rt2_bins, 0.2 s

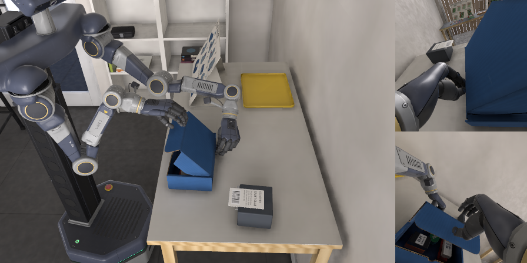R 488 -45 1015, 52 7 -85, 84 12 53, 44, tips 15 17 124, 21 76 125, 4 76 125, -13 77 121, -27 78 109. L 624 13 842, -28 -28 -92, -43 89 -14, 0, tips 15 -41 124, 23 -50 125, 7 -50 125, -10 -41 61, -21 -40 55. Base. Camera 821 -925 1768, -22 73 -65, 97 25 -5

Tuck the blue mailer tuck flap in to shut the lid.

0 129 128 116 130 121 128 138 128 128 128 128 128 128 128 128 128 128 128 128 128 128 128 128 128 128 128 128 128 255 128 128 128 128 128 128 128 128 128 128 128 128 128 128 128 128 128 128
